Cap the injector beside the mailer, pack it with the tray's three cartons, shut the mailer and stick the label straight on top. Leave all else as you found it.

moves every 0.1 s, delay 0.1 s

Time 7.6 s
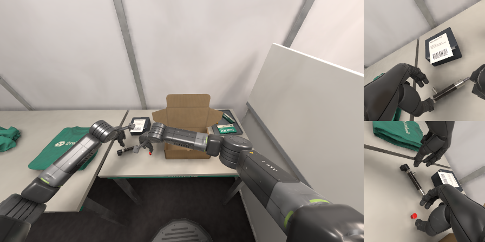C543 R454644349500600500424500565032t515523624i523570626m506570625r490540566l478539560e548592309 L418637355500600500537500407036t515479624i523428625m506428625r490460566l478461560e389602264

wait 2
R502509499
R502519499
R502522499
R501518500
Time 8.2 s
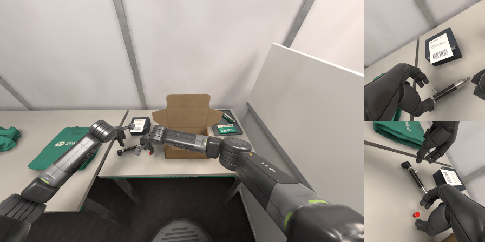C543 R454650349500600500424500565032t515523624i523570626m506570625r490540566l478539560e548594308 L418637355500600500537500407036t515479624i523428625m506428625r490460566l478461560e389602264

R501515500
R501513499
R501508499
R501502499
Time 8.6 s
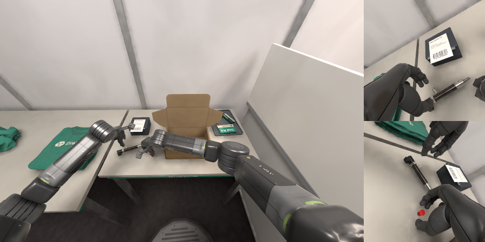C543 R454656349500600500424500565032t515523624i523570626m506570625r490540566l478539560e547597306 L418637355500600500537500407036t515479624i523428625m506428625r490460566l478461560e389602264

hold
hold
Rt500506500i500494500m500495500
hold
Ri500494500m500495500
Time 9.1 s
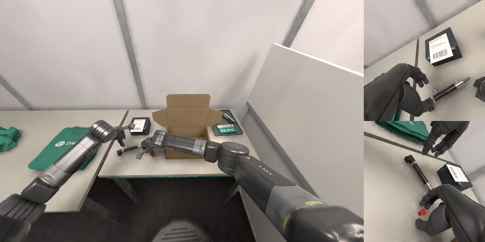C543 R454656349500600500424500565027t515526625i523567626m506568625r490540566l478539560e547597306 L418637355500600500537500407036t515479624i523428625m506428625r490460566l478461560e389602264

Rt500505500i500494500m500495500
Rt500504500i500494500m500495500
Rt500504500i500494500m500495500
Rt500505500i500493500m500495500
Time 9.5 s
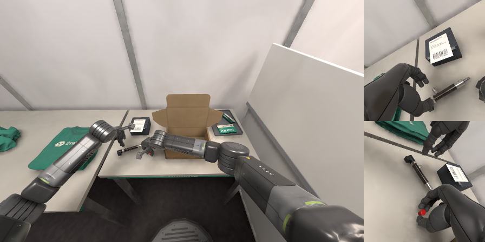C543 R454656349500600500424500565014t515532625i523560626m506561625r490540566l478539560e547597306 L418637355500600500537500407036t515479624i523428625m506428625r490460566l478461560e389602264

Rt500505500i500494500m500495500
Rt500505500i500493499m500495500
Rt500503499i500497499m500499499
Rt501509497i499496498m500497498r500500499l501500499
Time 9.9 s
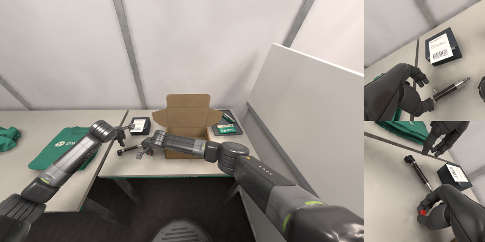C543 R454656349500600500424500565007t515534625i524554626m506557626r490540566l478539560e547597306 L418637355500600500537500407036t515479624i523428625m506428625r490460566l478461560e389602264

Rt501514495i498495498m500495497r500500497l501500497
hold
Rt501509497i499496498m500495498r500500497
Rt500507498i499496499m500494498r500500497l501500498
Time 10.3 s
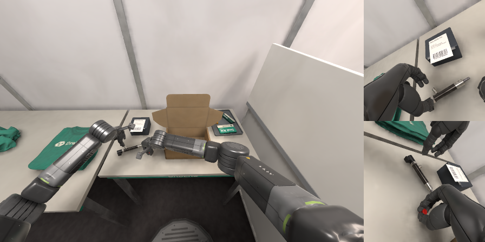C543 R454656349500600500424500565001t516539623i523552625m506557625r490540563l479539557e547597306 L418637355500600500537500407036t515479624i523428625m506428625r490460566l478461560e389602264

Rl501501498
R502491500m500493497r500500497l501501498
R503476501500499501500t500508497r500500497l500500498
R510461505499496502500t500509497l500500498
